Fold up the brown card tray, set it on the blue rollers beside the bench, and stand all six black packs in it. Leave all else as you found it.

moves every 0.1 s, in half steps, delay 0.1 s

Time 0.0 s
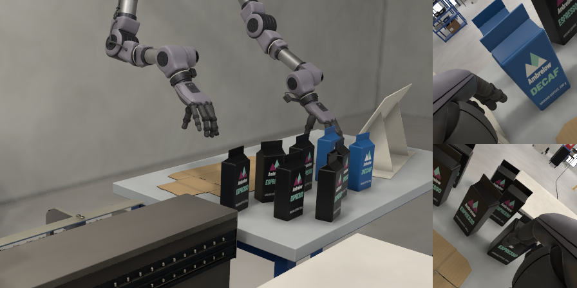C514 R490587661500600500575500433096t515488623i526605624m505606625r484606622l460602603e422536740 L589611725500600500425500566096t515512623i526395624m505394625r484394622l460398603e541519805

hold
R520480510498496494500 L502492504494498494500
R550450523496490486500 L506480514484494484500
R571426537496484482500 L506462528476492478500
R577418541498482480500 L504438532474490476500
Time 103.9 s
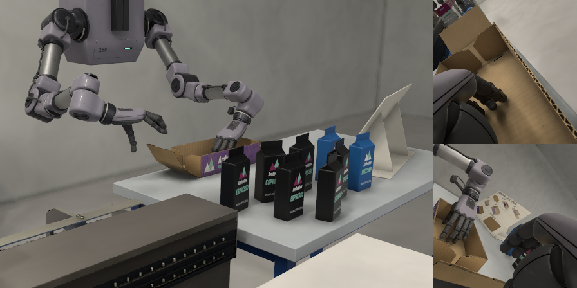C514 R450600678548585520579448532083t515496625i525592625m505597625r485597622l463590609e358584719 L510630741495600501566503575096t516509623i526395624m505394625r484394622l460398603e470578809

R472528506t500504499i499490500m500489500r501490500l502491500
R476532506500502502500t500506499i499489500m500490500r501489500l502491500
R480538504t500509500i499489500m500489500r501489500l502490500
R490540506500502500500t500510500i499489500m500489500r501489500l502490500
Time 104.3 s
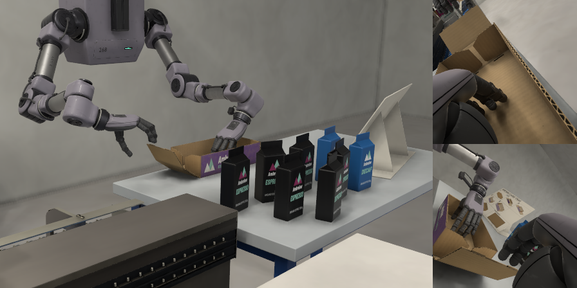C514 R445606679547586519580449532060t515505625i523579625m505583625r486583622l465578610e352585721 L510630741495600501566503575096t516509623i526395624m505394625r484394622l460398603e470578809

R498542508500502498500t500511500i499489500m500489500r501490500l502490500 Lm500506502
R504540512502502496500t500511500i499495500m500489500r501490500l501496500
R512536514504500494500t500511500i500495500m500495500r501494500l501496500
R520528522504498492500t500511500m500495500r501494500 Lm500506503
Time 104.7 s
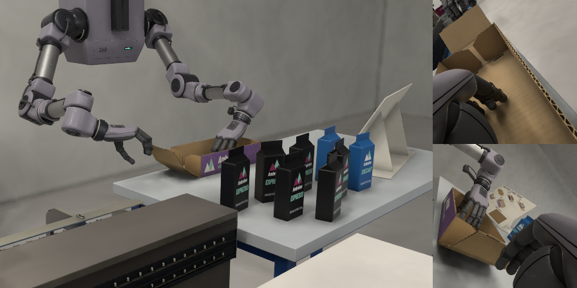C514 R444613680548586519580449531037t515517625i522567626m505570625r487571622l468567610e352588723 L510630741495600501566503575096t516509623i526395624m505394625r484394622l460398603e470578809

R526518526504494488500t500505499i500495499m500498499
R528508528504492488500t500501500i500499500m500499500r500499500 Lm500506504
R528502526506492488500t500502500m500499500r500499500 Lt500499500
R530496528506492490500t500507499i500497500m500499500
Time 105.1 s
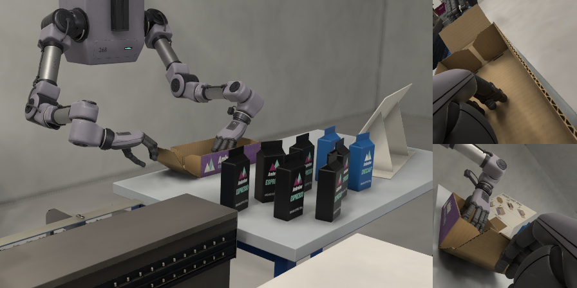C514 R450617685554581523574441532021t515527624i522562625m505564625r488564622l468564610e357590726 L510630741495600501566502575096t516509623i526395624m505393624r484394622l460398603e470578809

R528494530506490490500t501519494i499491497m500495498
R530490530504490492500t500501500i500501500m500499500
R530488530504490492500m500501501 Lm500507504
R530488532504490494500t499491503
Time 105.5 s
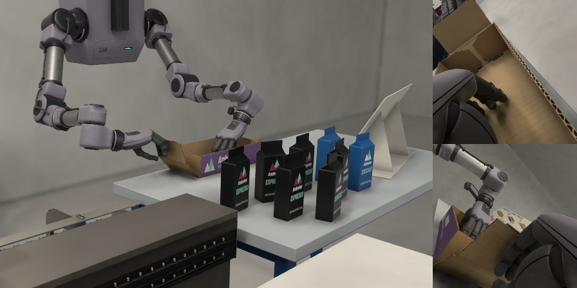C514 R457616690558576529568435534005t516539622i521557624m505561624r488564622l468564610e363591727 L510630741495600501566502575096t516508623i526395624m505393625r484394622l460398603e470578809

R530490532504490496500
R532490534502490498500
R532492534502490498500
R532494534500490498500 Lm500507504
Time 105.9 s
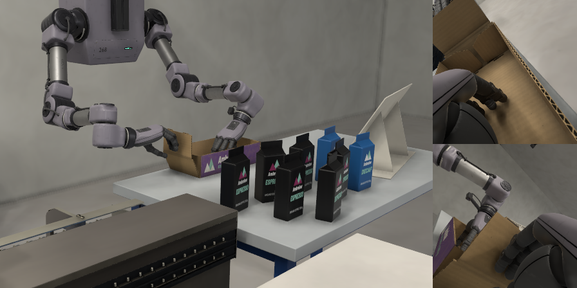C514 R465613697559573536562431537017t515530624i522563625m505563625r488564622l468564610e371591729 L510630741495600501566503575096t516508623i526395624m505393625r484394622l460398603e470578809

R532496534498490500500
R533502536492488502500i500502500
R528506532484486506500
R520508526476488512500 Lm500507503
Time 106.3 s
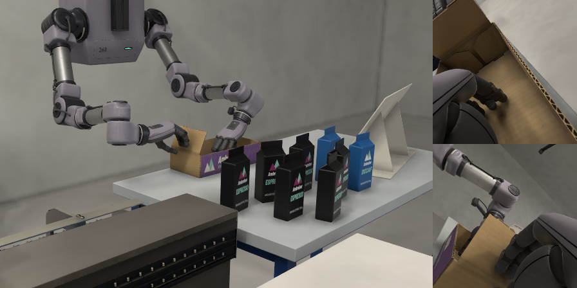C514 R473612704556573539559432544017t515530624i522561625m505563625r488564622l468564610e379591732 L510630741495600500566503575096t516508623i526395624m505393625r484394622l460398603e470578809

R514512522470490514500i501507502
R510516518468494516500i501508503
R504518512468496516500
R502522510466498514500
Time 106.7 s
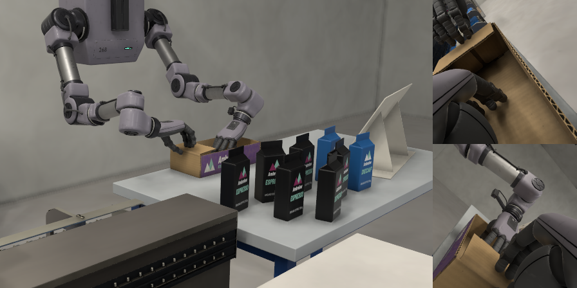C514 R476613707546584527560447560019t515530625i522565625m505563625r488564622l468564610e386591736 L510630741495600500566503575096t516509622i526395624m505394625r484394622l460398603e470578809

R502528508464500511500i500498500
R504532508464502509500i500497499 Lm500506503
R504534504468502510500t500502500m500499500
R506542500480502516500t501503499i500497499
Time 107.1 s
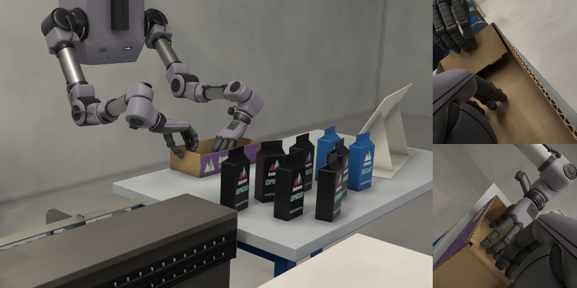C514 R477617707540592506563468570022t515528625i522566626m505564626r488564622l468564610e391593743 L510630741495600500566503575096t516509622i526395624m505394625r484394622l460398603e470578809

R506550496492504522500t501504499i500497499
R508554494498504524500t501505499i500496499
R506546494500504522500t501503500i500498500
R500524496498502514500t500506499i500497500m500497499r500498499l501497500
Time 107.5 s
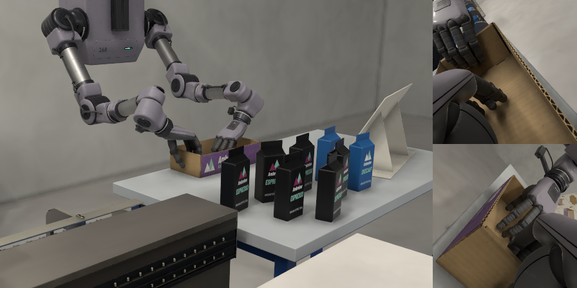C514 R479626706527596498568483571022t515528625i522565625m505565626r488564622l468564610e398591746 L510630741495600501566503575096t516508622i526395624m505393625r484394622l460398603e470578809

R492510498498502506500t501515496i499493498m500494498l501495500
R490504498t502528490i499486495m500491496r500496499 Lm500507503
R490504498498502500500t505539482i498479492m500487495r500495498l500496499
R490502498t505539482i498479492r500494498
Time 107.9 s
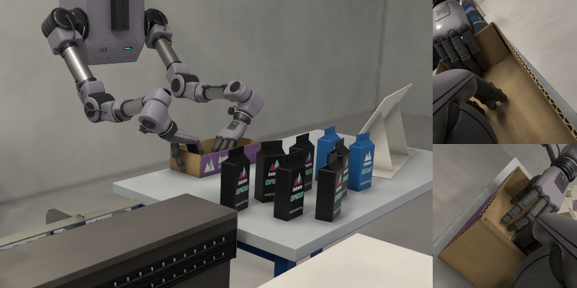C514 R480628706522598497569487571022t515528625i522565625m505565625r488564622l469561610e401590746 L510630741495600501566503575096t516508623i526395624m505393625r484394622l460398603e470578809

R490502498498500498500l500497499
R492500500i499483493l500496499 Lt501500501
R494496502t505533484i499486495m500492498r500497500l500496499 Lm500507503
R498494504500500498500t506531484i499487495m500493498l500498500
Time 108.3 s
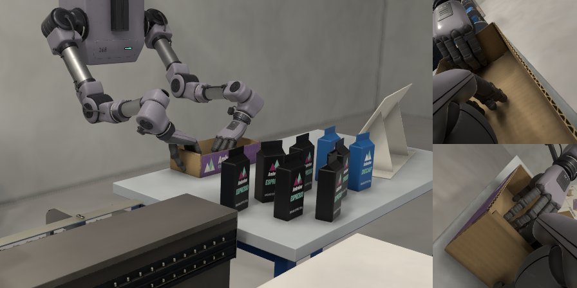C514 R478629704522597495569488571004t514537622i521555622m505557623r488559620l469560609e399591746 L510630741495600501566503575096t516509622i526395624m505394625r484394622l460398603e470578809

R496492504498500498500l500498500 Lm500506503
Rt506533484i499486495m500492497r500497499
R498494504i499485494m500491496l500497499 Lm500506503
Rt506533483m500490496l500496499
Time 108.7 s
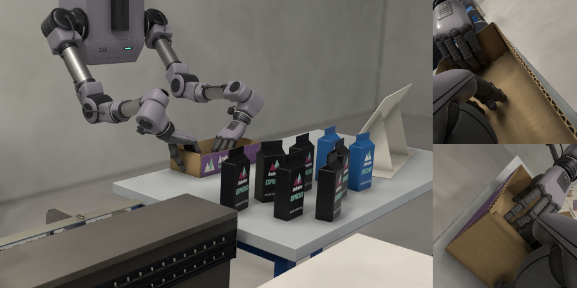C514 R478628704523597494569488571004t514538623i521556624m505557624r488559621l469560610e399591747 L510630741495600501566502575096t516508623i526395624m505394625r484394622l460398603e470578809

Rl500497499
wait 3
R494498504492500484500
R492500504484498470500t507533483m500490495r500496499l499498500 Lm500506504
R490502506479498464500i499486494l499498500
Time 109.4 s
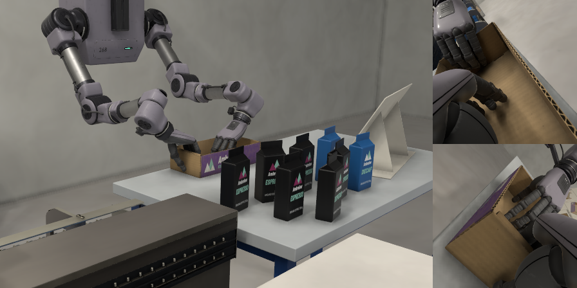C514 R478628704529595491568486572003t514538623i521556624m505557625r488558621l469560609e398592747 L510630741495600501566502575096t516508624i526395624m505394625r484394622l460398603e470578809

R490504504478498466500l499497499
R490506504477498464500l500496499
R490508504480498466500t506532483m500489494r500495498l500496499 Lm500506503
R492514502488498478500l499497499 Lt500500499
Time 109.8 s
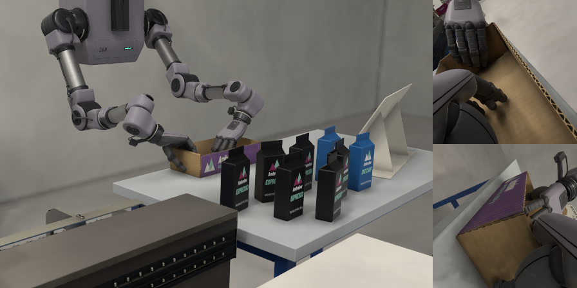C514 R478629704551583478563482576003t515538623i521556624m505557625r488559621l469561609e388599753 L510630741495600501566503575096t516508624i526395624m505393625r484394622l460398603e470578809

R494520502l500496499
R492528502
R492534502t504534482i499484493m500491496r500496499l500498500 Lt500499501
hold
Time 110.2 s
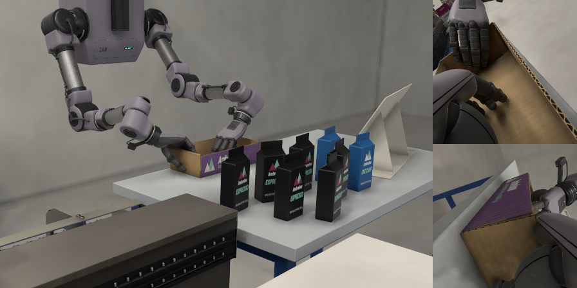C514 R478629704554580476562481577003t515538623i521556624m505557625r488558621l469561609e385600754 L510630741495600501566503575096t516509622i526395624m505393625r484394622l460398603e470578809

hold
hold
Rt504526488i499488495m500493496r500496499
Rt501509497i500496499m500498499r500499500l500499500
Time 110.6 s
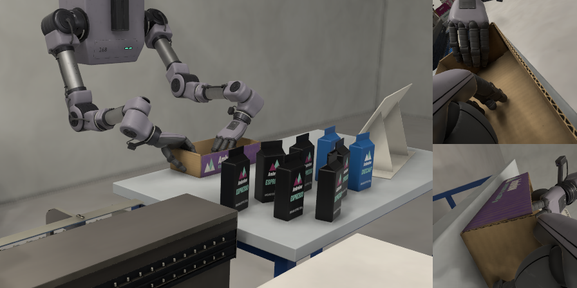C514 R478629704554581476562481576003t515538623i521556624m505557625r488559622l469562610e385600755 L510630741495600501566503575096t516508624i526395624m505393625r484394622l460398603e470578809

Rt500499500i500501500m500501500r500501500l500501500 Lt499500500
hold
Ri500501500m500501500r500501500l500501500
Rt500500499i500501500m500501500r500501500l500501500
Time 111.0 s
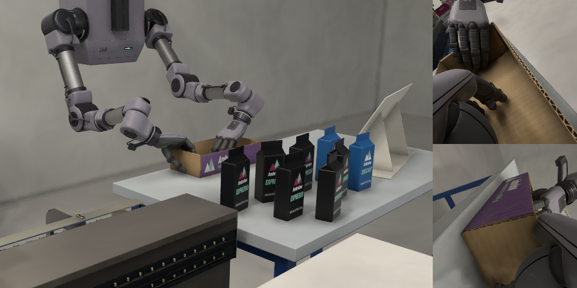C514 R478629704555580476562481576007t514535623i521558624m505559625r488560622l469563610e385601754 L510630741495600501566503575096t516508624i526395624m505393625r484394622l460398603e470578809

Rt500499500i500503500m500503500r500503500l499503500
Ri500502500
R490528502t500499500
Ri500499500
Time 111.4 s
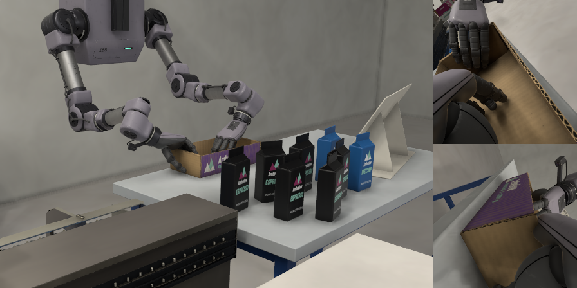C514 R478629704555580476562480576012t514534623i522560624m505561625r488563622l468566610e385601754 L510630741495600501566503575096t516508624i526395624m505393625r484394622l460398603e470578809

Rt501500499i500498500
hold
Rt500501500
hold
Rt500497501i500503501l500498499
Rt501501500i500500501m500498499r500495500l501493499
Rt501505499i500499499r500500499l500499500
Rt500499501i500502500m500501500r500501500
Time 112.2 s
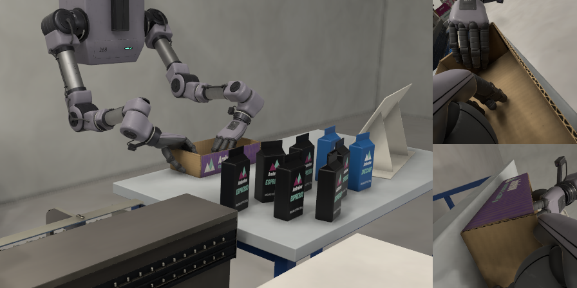C514 R478629704555580476562480576013t515533623i522560625m505561625r488562622l469563609e384601754 L510630741495600501566503575096t516508624i526395624m505393625r484394622l460398603e470578809

Rm500502501
Rt500496501 Lm500506502
Rt500498501
Rt500499500
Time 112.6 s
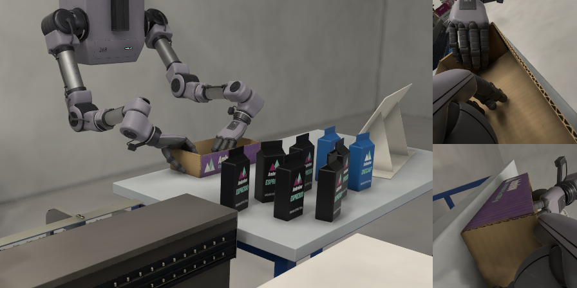C514 R478629704555580476562480576015t515531624i522562625m505562625r488563622l468564610e384601754 L510630741495600501566502575096t516508624i526395624m505393625r484394622l460398603e470578809

Lm500506503
hold
hold
Lt499500500m500506504
hold
hold
Lm500507504
hold
Lt498500499
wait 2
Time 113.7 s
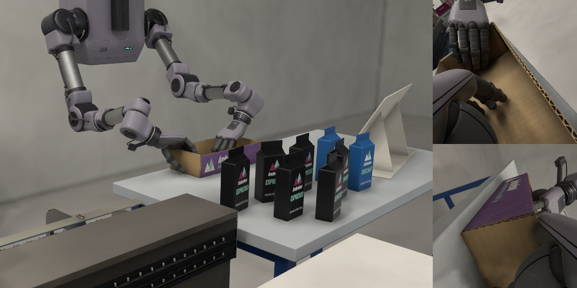C514 R478629704555580476562480576016t515531624i522562625m505562625r488563622l468564610e384601754 L510630741495600501566502575096t516508624i526395624m505393625r484394622l460398603e470578809

Lt499499501
hold
hold
Lt499499500
